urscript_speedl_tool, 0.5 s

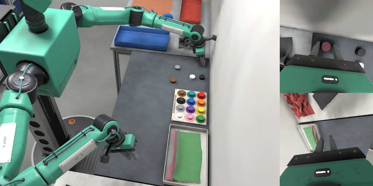R -34 940 494, 42 91 -7, -89 42 16, 20. L 386 1071 1209, 33 94 -7, -18 0 -98, 44. Base. Camera 1092, 0 75 66, 100 0 0

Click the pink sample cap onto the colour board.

speedl(in_tool([0.000, 0.000, 0.000, 0.00, 0.00, 0.00]), a=5) # right
rq_move(209) # right
speedl(in_tool([-0.001, 0.000, 0.005, 0.00, 0.00, 0.00]), a=5) # left
rq_move(168) # left
set_base([0.000, 0.000, 0.000])
